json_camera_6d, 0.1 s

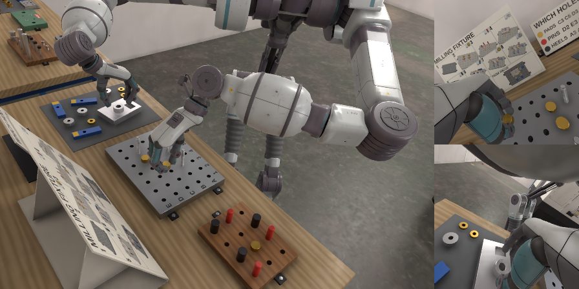R -346 -156 1188, -10 75 65, 84 -29 47, 48, tips 21 24 153, 34 92 155, 9 92 154. L -140 49 945, -12 77 63, 69 -39 61, 15, tips 21 -38 152, 34 -73 155, 9 -73 154. Camera 755, 12 -76 -64
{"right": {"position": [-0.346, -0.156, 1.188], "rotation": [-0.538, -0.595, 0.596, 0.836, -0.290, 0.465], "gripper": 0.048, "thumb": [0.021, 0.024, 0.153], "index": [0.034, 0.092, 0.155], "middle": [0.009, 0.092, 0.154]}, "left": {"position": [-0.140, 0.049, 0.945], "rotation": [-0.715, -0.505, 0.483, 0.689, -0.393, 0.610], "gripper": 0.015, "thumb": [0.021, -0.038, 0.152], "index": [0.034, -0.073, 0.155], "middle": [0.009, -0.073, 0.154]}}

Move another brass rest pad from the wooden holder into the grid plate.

{"right": {"position": [-0.345, -0.156, 1.188], "rotation": [-0.538, -0.595, 0.597, 0.836, -0.290, 0.466], "gripper": 0.048, "thumb": [0.022, 0.023, 0.154], "index": [0.034, 0.092, 0.154], "middle": [0.009, 0.092, 0.154]}, "left": {"position": [-0.158, 0.056, 0.966], "rotation": [-0.710, -0.506, 0.490, 0.694, -0.382, 0.611], "gripper": 0.000, "thumb": [0.023, -0.047, 0.150], "index": [0.033, -0.066, 0.153], "middle": [0.009, -0.069, 0.152]}}
